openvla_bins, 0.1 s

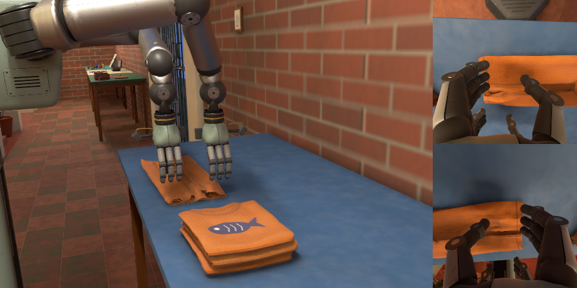R -1 78 1243, 4 97 23, 26 22 -94, 55, tips 0 -37 145, 23 36 147, 0 36 147, -23 36 147. L -139 83 1221, 4 97 25, -26 -23 94, 56, tips 0 38 145, 23 -36 147, 0 -36 147, -23 -36 146. Base. Camera 445, -4 -97 -24

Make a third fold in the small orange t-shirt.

127 130 129 128 126 127 114 128 128 128 128 128 128 128 128 128 128 128 128 129 133 126 127 126 127 113 128 128 128 128 128 128 128 128 128 128 128 128 128 128 128
